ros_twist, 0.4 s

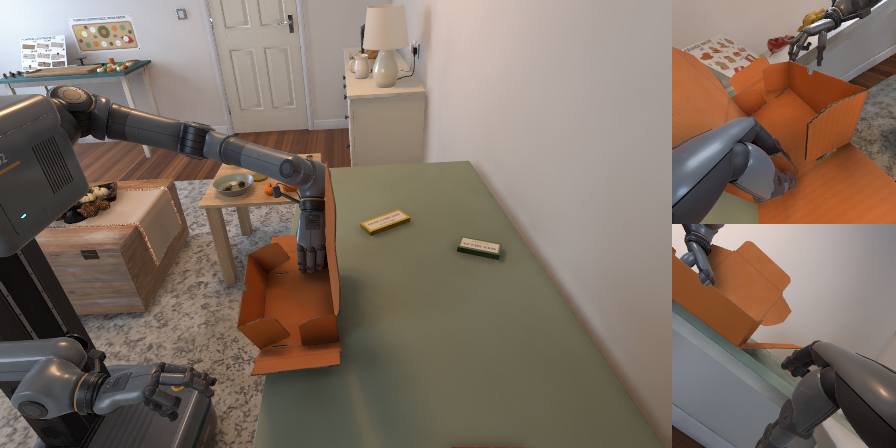R 473 -295 787, 67 6 -74, 74 6 67, 94, tips 17 -8 123, 29 101 125, 6 102 125, -13 40 67. L 637 60 799, -11 -2 -99, -13 99 0, 0, tips 17 -36 124, 24 -51 124, 6 -50 123, -13 -49 121. Base. Camera 793 -710 1406, -8 84 -53, 100 6 -6

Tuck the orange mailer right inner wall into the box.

right_twist: {linear: {x: 0.006, y: -0.004, z: 0.000}, angular: {x: 0.00, y: 0.00, z: 0.03}}
right_gripper: {position: 0.094}
right_thumb: {thumb_x: 0.000, thumb_y: 0.000, thumb_z: 0.000}
right_index: {index_x: 0.000, index_y: 0.000, index_z: 0.000}
right_middle: {middle_x: 0.000, middle_y: 0.000, middle_z: 0.000}
right_ring: {ring_x: 0.000, ring_y: 0.000, ring_z: 0.000}
left_twist: {linear: {x: -0.006, y: -0.001, z: 0.001}, angular: {x: 0.00, y: 0.00, z: 0.01}}
left_gripper: {position: 0.000}
left_thumb: {thumb_x: 0.000, thumb_y: 0.000, thumb_z: 0.000}
left_index: {index_x: 0.000, index_y: 0.000, index_z: 0.000}
left_middle: {middle_x: 0.000, middle_y: 0.000, middle_z: 0.000}
left_ring: {ring_x: 0.000, ring_y: 0.000, ring_z: 0.000}
cmd_vel: {linear: {x: 0.000, y: 0.000}, angular: {z: 0.000}}
